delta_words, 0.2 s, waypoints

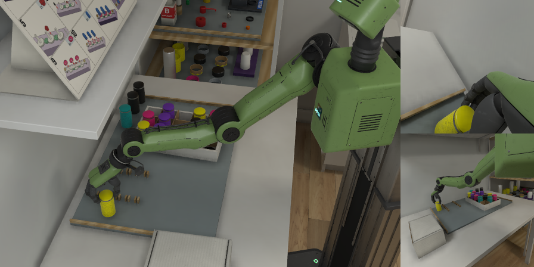R -294 1201 1070, -3 100 8, -94 0 -34, 39, tips 15 16 124, 24 71 125, 6 70 125, -10 40 65. Base. Camera 1293, 0 66 75, 100 0 0

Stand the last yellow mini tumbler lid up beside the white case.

R right 0 tipaway 0 close 16t501516498i499494499m500494499r500500497
